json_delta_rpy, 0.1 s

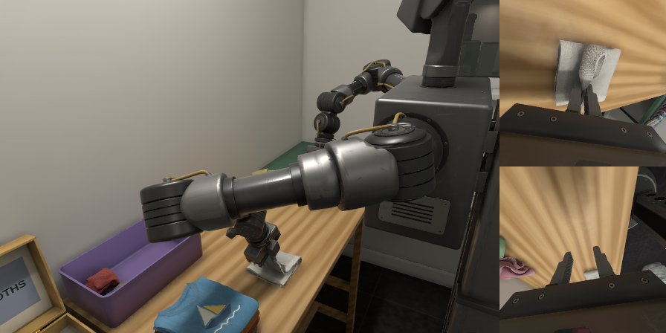R 414 -276 152, 0 34 -94, -100 1 1, 39. L 393 114 45, -2 -43 -90, -5 -90 43, 7. Base. Camera -9 794 662, 52 -77 -37, -83 -55 -4

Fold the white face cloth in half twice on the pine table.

{}
